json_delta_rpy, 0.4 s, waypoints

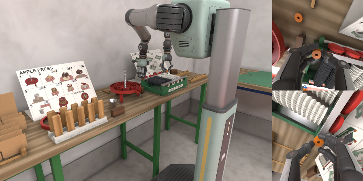R 533 -410 110, -1 0 -100, 84 54 -1, 22, tips 0 -17 144, 23 10 144, 0 23 147, -23 7 142. L 539 -97 109, 1 1 -100, 23 -97 -1, 22, tips 0 18 144, 23 -6 142, 0 -22 147, -23 -13 145. Base. Camera -423 928 499, 67 -66 -34, -70 -71 -1

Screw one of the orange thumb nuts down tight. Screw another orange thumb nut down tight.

{"right": {"position": {"x": 0.4, "y": 1.2, "z": 1.8}, "rotation": {"roll": -0.1, "pitch": -0.1, "yaw": -14.5}, "grip": 0.06, "thumb": {"thumb_x": 0.0, "thumb_y": 20.3, "thumb_z": -9.2}, "index": {"index_x": 0.0, "index_y": -2.4, "index_z": -1.1}, "middle": {"middle_x": 0.0, "middle_y": -21.0, "middle_z": -7.1}, "ring": {"ring_x": 0.0, "ring_y": -0.3, "ring_z": -0.1}}, "left": {"position": {"x": 0.2, "y": 1.4, "z": 0.1}, "rotation": {"roll": 0.0, "pitch": 0.1, "yaw": -0.2}, "grip": 0.05, "thumb": {"thumb_x": 0.0, "thumb_y": -19.6, "thumb_z": -8.3}, "index": {"index_x": 0.0, "index_y": 0.2, "index_z": 0.0}, "middle": {"middle_x": 0.0, "middle_y": 18.4, "middle_z": -6.9}, "ring": {"ring_x": 0.0, "ring_y": 5.9, "ring_z": -2.2}}, "base": {"forward": 0.2, "left": -0.1, "turn_left": 0.0}}
